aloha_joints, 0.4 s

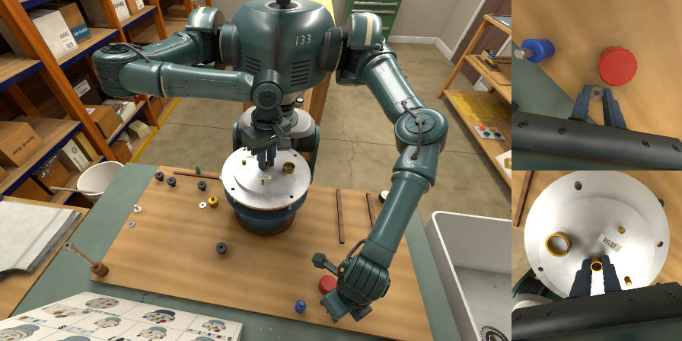R joints 99 17 -94 113 -83 85 52, 339 3 226, 1 1 -100, 70 -71 0, 17. L joints 83 19 -119 48 -73 63 65, 599 218 25, 1 1 -100, -64 77 0, 20. Torso joints 483. Base. Camera 774 51 676, -67 -12 -74, -16 99 -1
[1.456, 0.338, -2.080, 0.829, -1.273, 1.093, 1.138, 0.18, 1.731, 0.289, -1.637, 1.976, -1.447, 1.483, 0.902, 0.16, 0.483, 0.000, 0.000, 0.000]

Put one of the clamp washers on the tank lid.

[1.456, 0.339, -2.081, 0.831, -1.273, 1.095, 1.139, 0.10, 1.724, 0.289, -1.643, 1.978, -1.456, 1.478, 0.905, 0.08, 0.484, 0.000, 0.000, 0.000]
